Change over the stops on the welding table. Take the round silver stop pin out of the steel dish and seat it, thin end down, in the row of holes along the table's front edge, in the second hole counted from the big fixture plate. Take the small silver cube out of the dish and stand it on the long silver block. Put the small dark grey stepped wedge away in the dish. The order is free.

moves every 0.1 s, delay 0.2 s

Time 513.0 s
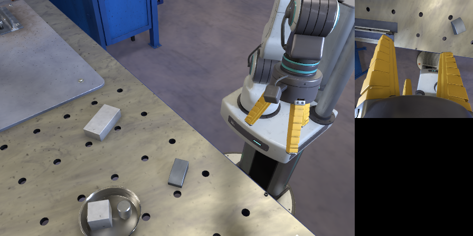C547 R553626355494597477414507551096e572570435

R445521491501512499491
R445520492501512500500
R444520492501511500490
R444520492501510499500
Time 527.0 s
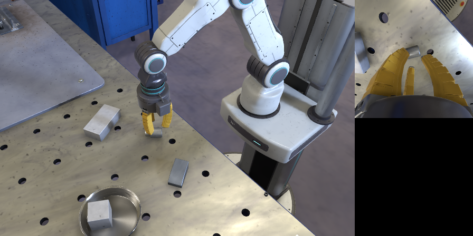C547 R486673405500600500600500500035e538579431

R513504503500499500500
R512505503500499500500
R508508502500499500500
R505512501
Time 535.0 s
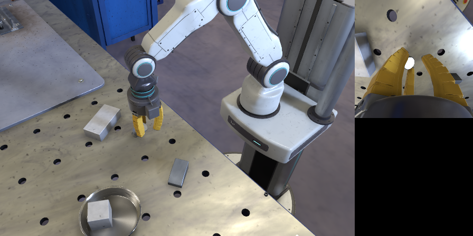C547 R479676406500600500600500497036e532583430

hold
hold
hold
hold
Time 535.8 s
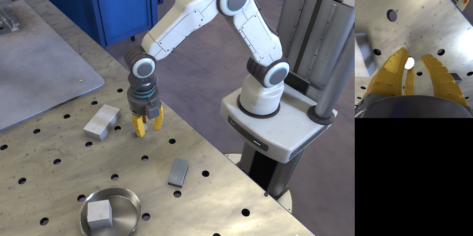C547 R479676406500600500600500497036e532583430

hold
hold
hold
hold
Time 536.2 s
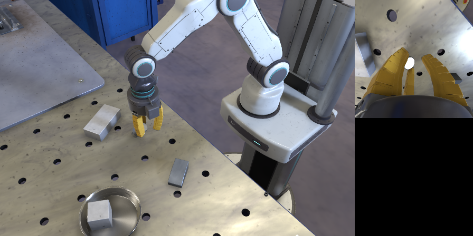C547 R479676406500600500600500497036e532583430

hold
hold
hold
hold
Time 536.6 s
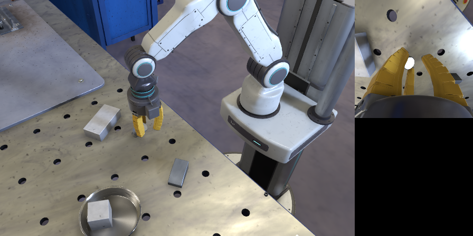C547 R479676406500600500600500497036e532583430

hold
hold
hold
R499498499500504500500
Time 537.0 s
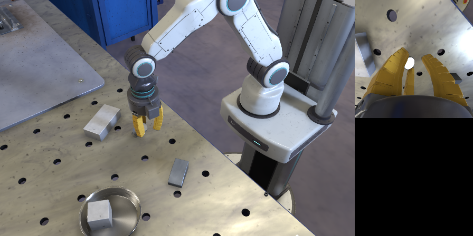C547 R479676406500600500600500497036e532583430

R499495497500510500500
R499493495500515500500
R499494495500518501500
R499496496500519501500
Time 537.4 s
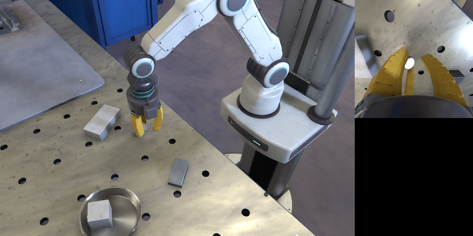C547 R479675405501600500599499487036e532583430

R498496497500519501500
R498496498500519501500
R498497499499519501500
R499498501499519502500
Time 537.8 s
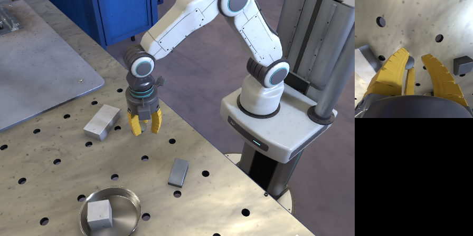C547 R478674403500600500592500460036e532583429

R499498502498519502500
R498498502498519503500
R498498503498519503500
R498498504497519503500
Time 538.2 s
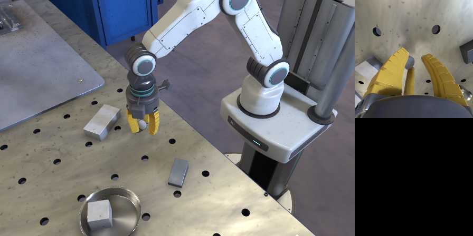C547 R478673404497600499576501435036e533582430

R498498505497519504500
R497499506496518504500
R497499506496518505500
R497499506495518505500
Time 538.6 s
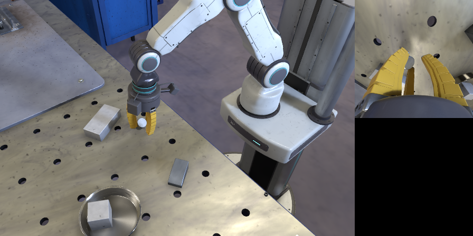C547 R477673405491600496555502416036e535580431

R498498507495518504500
R498498508495518504500
R497498509495518504500
R497498509494518504500
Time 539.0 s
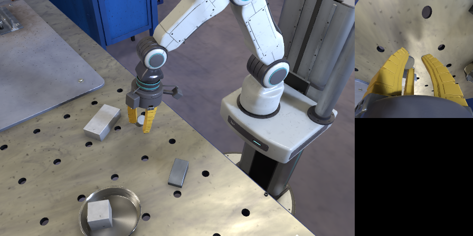C547 R476673407483598493530498405036e538578434

R497498509494518505500
R497498510494517505500
R497498510494517504500
R497498511493517504500
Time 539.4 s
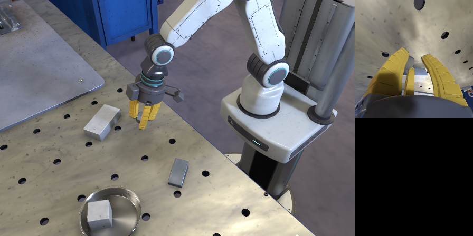C547 R475672411474596490504491401036e542576436

R497498511493517504500
R498498511492517504500
R497498511492518504500
R497498511492517504500
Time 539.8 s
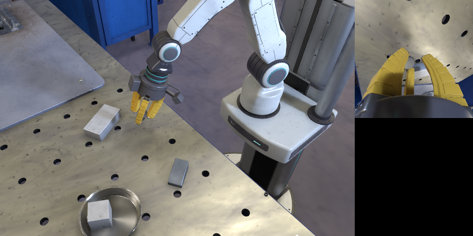C547 R474672415465593488480480404036e545575439

R498498511492517503500
R498498512492517503500
R498498512492517503500
R498499511491517503500
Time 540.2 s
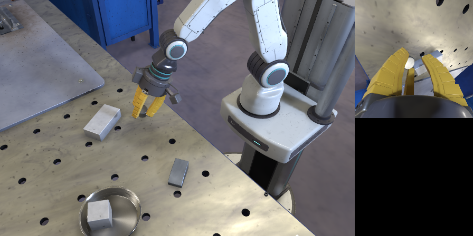C547 R474671419457589487457467416036e547573441

R498499511491517503500
R498499510491516502500
R498499510491516502500
R498499510490517502500
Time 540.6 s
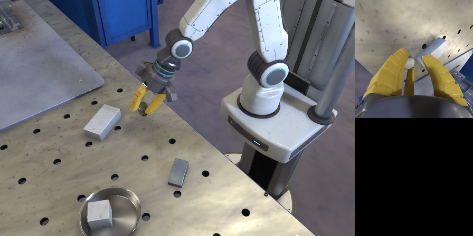C547 R473671423449585487440454434036e549573443

R498499510490517501500
R498499509490516500500
R499500508490516500500
R499501507491515500500
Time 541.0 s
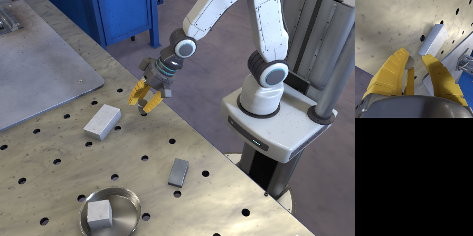C547 R472671427444582488428445459036e550572444

R498501506492513499500
R498500505494510499500
hold
hold
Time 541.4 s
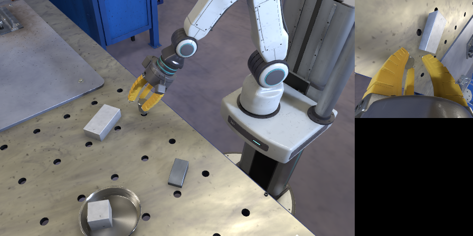C547 R472671429442581489421441482036e550572445

hold
R500500500
R500502501
R501504501
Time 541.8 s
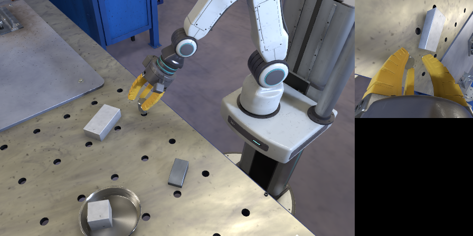C547 R472671430442581489421441485036e550572445

R500505501
R500505501
R500505500
R500505500
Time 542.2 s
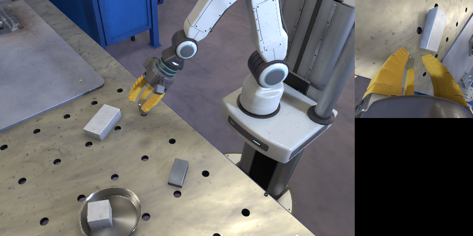C547 R472673430442581489421441484036e549572445

R500506500
R500506500
R500505500
R500505500
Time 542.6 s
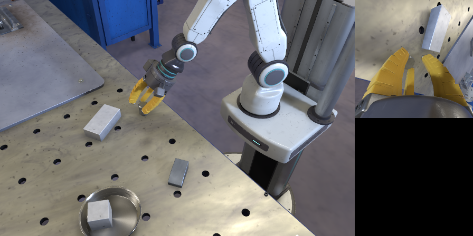C547 R472676430442581489421441485036e547573444

R500504500
hold
hold
R500501501500501499522
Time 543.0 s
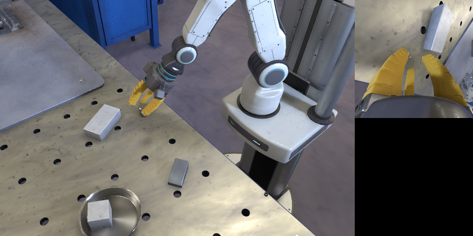C547 R472677430442581489421441484036e545574444

hold
R500501500500500500500
hold
hold
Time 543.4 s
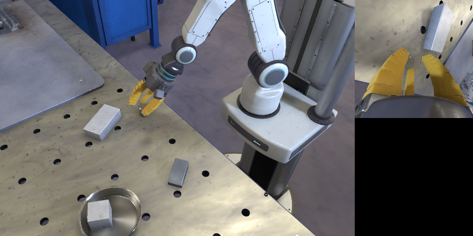C547 R472677430442581489420441485038e545574444

hold
hold
hold
hold
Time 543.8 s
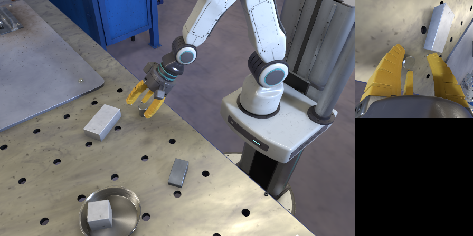C547 R472678430442581489421441485057e545574444

hold
R500498500
R500493500e500493500
R499485500e499484500
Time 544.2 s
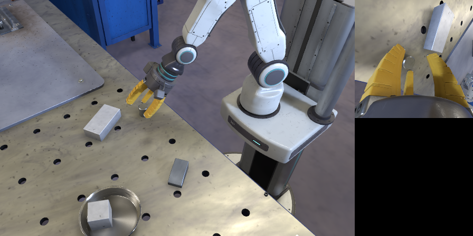C547 R472677430442581489421441485057e545574444

R499478500e501478500
R500475501e504477501
R500475500e504478501
R499479500e500479500
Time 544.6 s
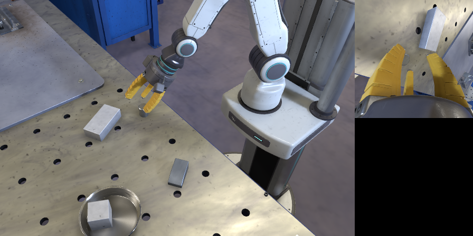C547 R472670430442581489421441485057e545568444

R499487500e494482499
hold
hold
hold
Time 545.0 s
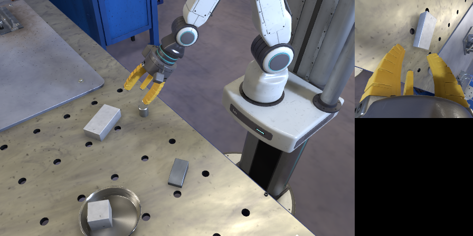C547 R472662430442581489421441485057e545559444

hold
hold
R497499484498498498500
R495498467497497496503
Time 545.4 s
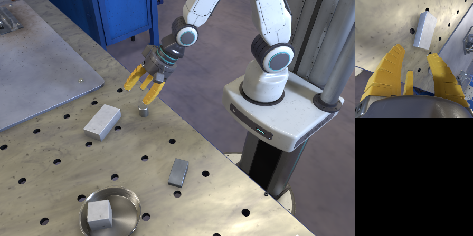C547 R472663430442581489421441485057e545559444

R493498455497496494500
R493497449497495494505
R493497445497496494500
R494496444497497494504
